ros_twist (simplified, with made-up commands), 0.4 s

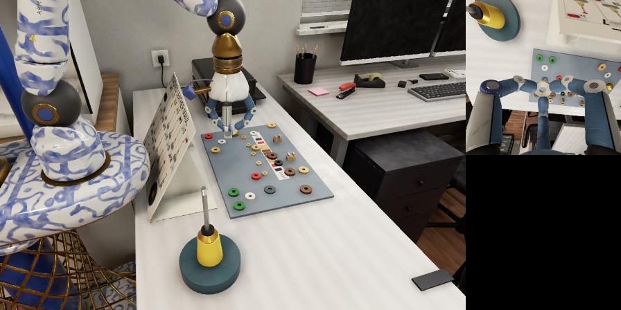R 436 -84 253, 2 0 -100, 36 93 1, 23, tips 0 -20 132, 17 9 132, -17 9 132. Base. Camera 284 -670 607, 21 79 -57, 96 -27 -1

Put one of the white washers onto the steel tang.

twist: {linear: {x: -0.137, y: -0.187, z: 0.052}, angular: {x: 0.00, y: 0.01, z: -0.36}}
gripper: {position: 0.008}
thumb: {thumb_x: 0.000, thumb_y: 0.000, thumb_z: 0.000}
index: {index_x: 0.000, index_y: 0.000, index_z: 0.000}
middle: {middle_x: 0.000, middle_y: 0.000, middle_z: 0.000}
cmd_vel: {linear: {x: 0.000, y: 0.000}, angular: {z: 0.000}}
